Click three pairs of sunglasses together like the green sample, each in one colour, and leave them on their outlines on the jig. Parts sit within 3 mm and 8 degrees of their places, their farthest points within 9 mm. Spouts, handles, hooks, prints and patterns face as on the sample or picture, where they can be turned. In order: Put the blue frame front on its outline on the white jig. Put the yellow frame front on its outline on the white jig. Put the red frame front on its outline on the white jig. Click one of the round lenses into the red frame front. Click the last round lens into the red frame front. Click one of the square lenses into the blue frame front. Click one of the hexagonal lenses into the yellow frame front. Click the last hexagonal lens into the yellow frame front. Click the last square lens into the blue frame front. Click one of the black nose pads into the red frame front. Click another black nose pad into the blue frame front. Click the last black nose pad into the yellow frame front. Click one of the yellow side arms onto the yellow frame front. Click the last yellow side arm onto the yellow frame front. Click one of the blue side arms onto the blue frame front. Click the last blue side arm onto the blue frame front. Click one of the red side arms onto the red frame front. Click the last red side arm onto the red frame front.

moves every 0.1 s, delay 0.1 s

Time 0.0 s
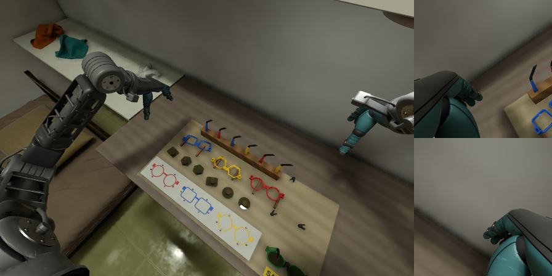C557 R589590311500600500559500581096t515488623i521606624m504606625r487607622e604567208 L456615357500600500440500420096t515512623i521394624m504394625r487393622e378612292 E536557

hold
E490506
E467521
E440538
E425548
E433543
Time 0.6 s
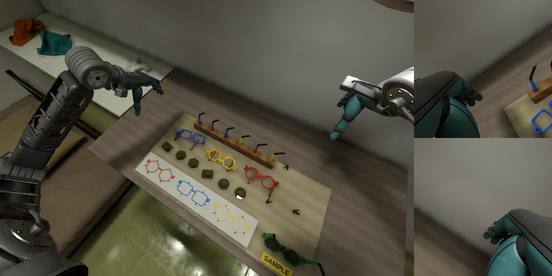C559 R586588320500600500555499584096t515488623i521606624m504606625r487607622e607565218 L451614359500600500445500417096t515512623i521394624m504394625r487393622e377610290 E531560

hold
hold
hold
hold
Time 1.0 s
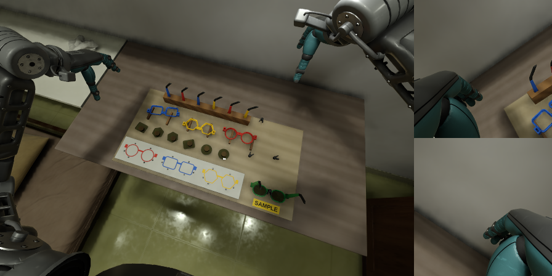C569 R561587336500600500533500595096t515488623i521606624m504606625r487607622e606564242 L421612341500600500467500406096t515512623i521394624m504394625r487393622e366609255 E517569

hold
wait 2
B500497500
B500485500
B500468500
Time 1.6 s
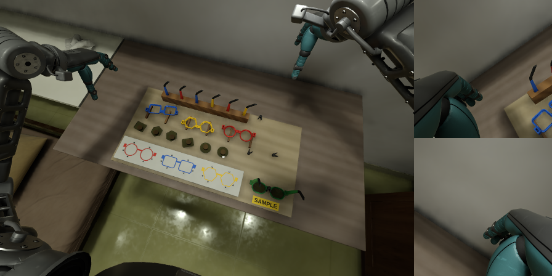C569 R560586337500600501531500595096t515488623i521606624m504606625r487607622e608564243 L419612340500600500468500405096t515512623i521394624m504394625r487393622e367609253 E517569

B500453500
B500446500
B500448500
B500459500
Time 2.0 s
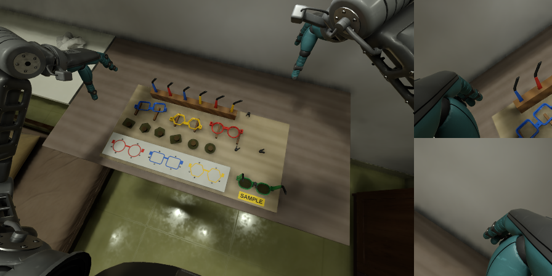C569 R566585338500600500530499595096t515488623i521606624m504606625r487607622e615562244 L425611339500600500469500405096t515512623i521394624m504394625r487393622e374608251 E517569

B500476500
hold
hold
hold
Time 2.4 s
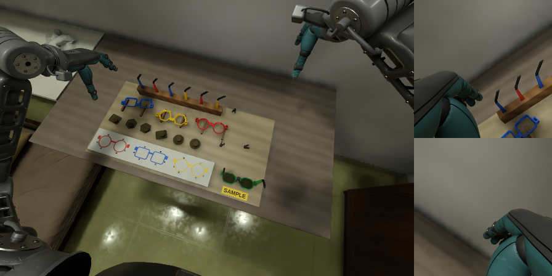C569 R559583341500600500529499596096t515488623i521606624m504606625r487607622e607560249 L418609341500600500470500405096t515512623i521394624m504394625r487393622e366605254 E517569

hold
hold
hold
hold
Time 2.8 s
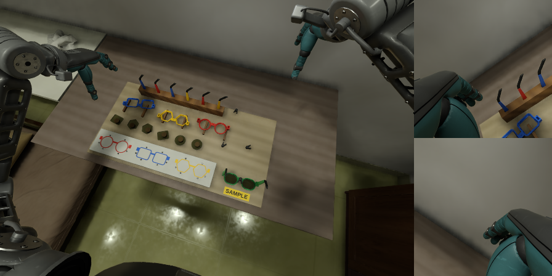C569 R560583341500600500529500596096t515488623i521606624m504606625r487607622e607560248 L419609341500600500470500405096t515512623i521394624m504394625r487393622e367605253 E517569

hold
hold
R500501500e501498500 L500501500e501498498
Re501496499 Le501496496
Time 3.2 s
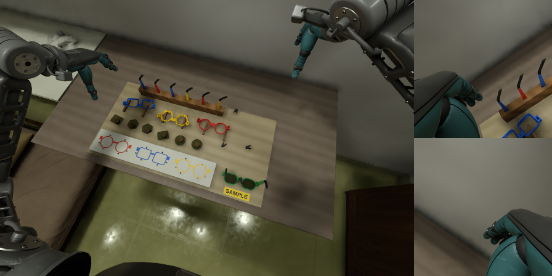C569 R560583341500600500529500596096t515488623i521606624m504606625r487607622e607560248 L419609341500600500470500405096t515512623i521394624m504394625r487393622e367605253 E517569

Re502494499 Le502494495
Re502493498 Le502494494
Re502491498 Le502492493
Re502490498 L500501500e502490492
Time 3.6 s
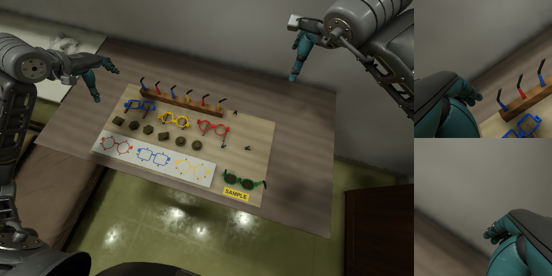C569 R560589339500600500530499595096t515488623i521606624m504606625r487607622e608564246 L419615340500600500470500405096t515512623i521394624m504394625r487393622e368609251 E517569

Re502490498 Le503488491
Re502489498 Le503487490
Re502487498 Le503486490
Re502487498 Le503486490
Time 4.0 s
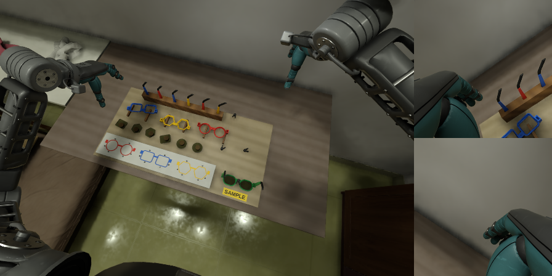C569 R561595340500600500530500596096t515488623i521606624m504606625r487607622e610566246 L420621340500600500470500405096t515512623i521394624m504394625r487393622e370611248 E517569

Re502487498 Le503485491
Re501488498 Le503485491
Re501487498 Le503485491
Re501487498 Le503485492
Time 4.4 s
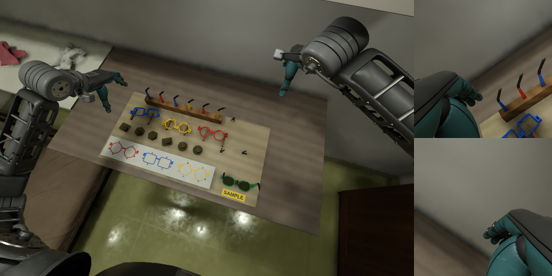C569 R557604339500600500529500596096t515488623i521606624m504606625r487607622e607570244 L416630339500600500470500405096t515512623i521394624m504394625r487393622e367614243 E517569

Re501487498 L500500500e503485492
R500500499e501488498 Le503486493
Re500490498 Le503487494
Re500492499 Le503489495
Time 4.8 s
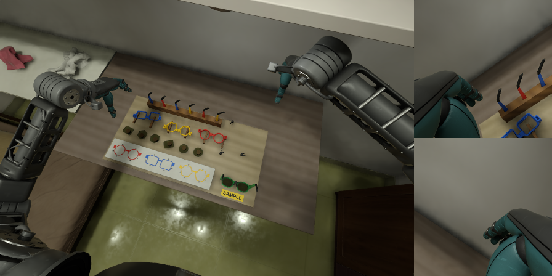C569 R559613340500600500531500595096t515488623i521606624m504606625r487607622e608572244 L419639342500600500469500405096t515512623i521394624m504394625r487393622e370616243 E517569

R500499500
Re500495500 L500499500e501494498
Le500496499
hold
